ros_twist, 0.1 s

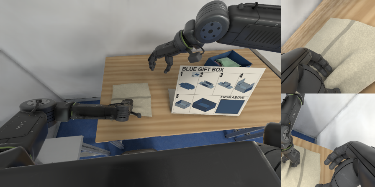R 418 -110 342, 0 0 -100, 47 88 0, 38, tips 12 14 105, 18 65 105, 3 64 105, -11 65 102, -24 67 92. L 413 27 15, 1 0 -100, -98 18 -1, 34, tips 13 -18 104, 18 -65 105, 3 -63 105, -11 -58 102, -23 -60 92. Base. Head -6 57. Camera 123 -8 642, 54 -5 -84, -10 -99 0

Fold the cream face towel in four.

right_twist: {linear: {x: 0.000, y: 0.000, z: 0.000}, angular: {x: 0.00, y: 0.00, z: 0.00}}
right_gripper: {position: 0.038}
right_thumb: {thumb_x: 0.000, thumb_y: 0.000, thumb_z: 0.000}
right_index: {index_x: 0.000, index_y: 0.000, index_z: 0.000}
right_middle: {middle_x: 0.000, middle_y: 0.000, middle_z: 0.000}
right_ring: {ring_x: 0.000, ring_y: 0.000, ring_z: 0.000}
right_little: {little_x: 0.000, little_y: 0.000, little_z: 0.000}
left_twist: {linear: {x: -0.053, y: 0.019, z: 0.000}, angular: {x: 0.00, y: -0.05, z: 0.05}}
left_gripper: {position: 0.034}
left_thumb: {thumb_x: 0.000, thumb_y: 0.000, thumb_z: 0.000}
left_index: {index_x: 0.000, index_y: 0.000, index_z: 0.000}
left_middle: {middle_x: 0.000, middle_y: 0.000, middle_z: 0.000}
left_ring: {ring_x: 0.000, ring_y: 0.000, ring_z: 0.000}
left_little: {little_x: 0.000, little_y: 0.000, little_z: 0.000}
cmd_vel: {linear: {x: 0.000, y: 0.000}, angular: {z: 0.00}}
head: {pan: 0.00, tilt: 0.00}
